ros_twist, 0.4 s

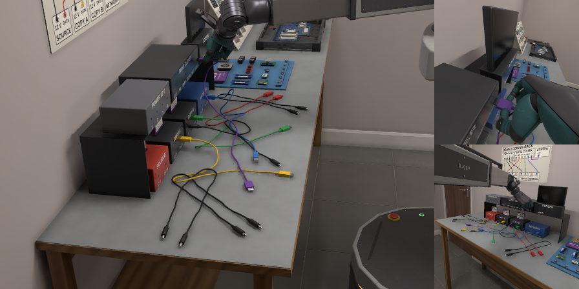R 751 294 188, 46 18 -87, 20 -97 -10, 0, tips 18 32 105, 18 61 105, 7 33 70, -8 29 64, -17 31 56. Base. Camera 2 1821 777, 38 -80 -46, -91 -41 -4

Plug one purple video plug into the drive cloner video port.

twist: {linear: {x: 0.013, y: 0.004, z: -0.001}, angular: {x: 0.00, y: 0.00, z: 0.00}}
gripper: {position: 0.000}
thumb: {thumb_x: 0.000, thumb_y: 0.000, thumb_z: 0.000}
index: {index_x: 0.000, index_y: 0.000, index_z: 0.000}
middle: {middle_x: 0.000, middle_y: 0.000, middle_z: 0.000}
ring: {ring_x: 0.000, ring_y: 0.000, ring_z: 0.000}
little: {little_x: 0.000, little_y: 0.000, little_z: 0.000}
cmd_vel: {linear: {x: 0.000, y: 0.000}, angular: {z: 0.000}}
